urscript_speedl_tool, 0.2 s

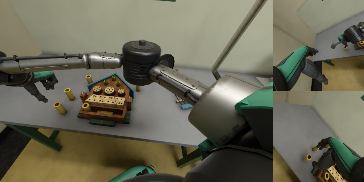R -346 348 290, 0 100 -1, -24 1 97, 52, tips 15 14 125, 23 80 125, 6 80 125, -10 41 65, -22 39 59. L -464 108 90, 0 100 0, 32 0 -95, 96, tips 15 12 123, 21 -106 124, 4 -106 125, -13 -107 122, -28 -104 102. Base. Head -28 43. Camera 504, 3 74 67, 100 -4 0

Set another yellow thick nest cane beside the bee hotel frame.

speedl(in_tool([0.002, 0.002, 0.103, 0.00, 0.00, 0.00]), a=5) # right
rq_move(131) # right
set_thumb([0.000, 0.005, 0.000]) # right
set_index([0.000, -0.005, 0.000]) # right
set_middle([0.000, -0.005, 0.000]) # right
set_ring([0.000, 0.000, 0.000]) # right
set_little([0.000, 0.000, 0.000]) # right
speedl(in_tool([0.000, 0.000, 0.000, 0.00, 0.00, 0.00]), a=5) # left
rq_move(0) # left
set_thumb([0.000, 0.000, 0.000]) # left
set_index([0.000, 0.000, 0.000]) # left
set_middle([0.000, 0.000, 0.000]) # left
set_ring([0.000, 0.000, 0.000]) # left
set_little([0.000, 0.000, 0.000]) # left
set_base([0.000, 0.000, 0.00])
set_head([0.00, 0.00])
